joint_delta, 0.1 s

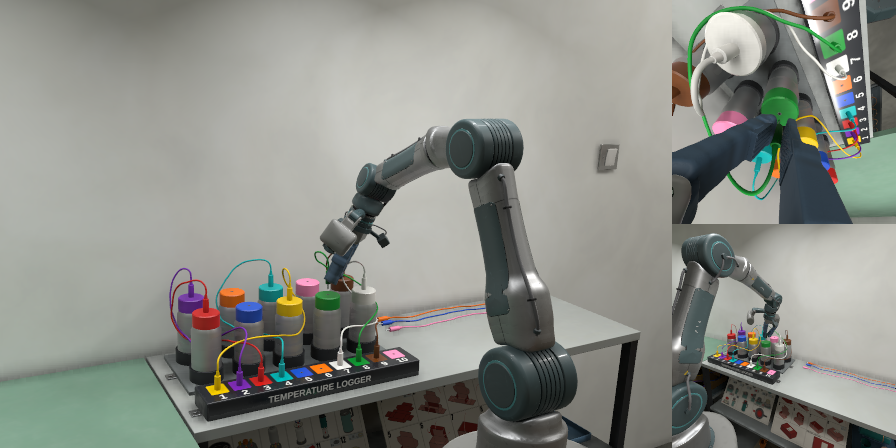R joints 14 17 97 23 55 -58, 601 -62 212, 28 26 -92, -54 84 7, 11. Torso joints 18. Base. Camera -544 979 691, 72 -66 -22, -67 -74 3

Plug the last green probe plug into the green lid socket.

R496498520501468491489 B500500500
